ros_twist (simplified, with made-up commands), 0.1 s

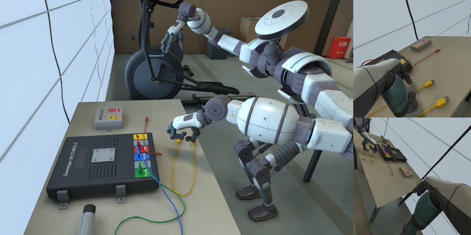R 603 -382 289, 0 0 -100, 87 50 0, 119, tips 21 -14 152, 30 130 154, 6 130 154. L 707 284 57, -2 -22 -98, -93 36 -6, 12, tips 24 -36 133, 26 -81 135, 9 -54 92. Base. Camera 947 1106 635, -22 -85 -48, -97 22 5

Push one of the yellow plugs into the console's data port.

right_twist: {linear: {x: 0.000, y: 0.000, z: 0.000}, angular: {x: 0.00, y: 0.00, z: 0.00}}
right_gripper: {position: 0.119}
right_thumb: {thumb_x: 0.000, thumb_y: 0.000, thumb_z: 0.000}
right_index: {index_x: 0.000, index_y: 0.000, index_z: 0.000}
right_middle: {middle_x: 0.000, middle_y: 0.000, middle_z: 0.000}
left_twist: {linear: {x: -0.111, y: -0.004, z: -0.047}, angular: {x: -0.73, y: 0.41, z: 0.06}}
left_gripper: {position: 0.012}
left_thumb: {thumb_x: 0.000, thumb_y: 0.000, thumb_z: 0.000}
left_index: {index_x: 0.000, index_y: 0.000, index_z: 0.000}
left_middle: {middle_x: 0.000, middle_y: 0.000, middle_z: 0.000}
cmd_vel: {linear: {x: 0.000, y: 0.000}, angular: {z: 0.00}}
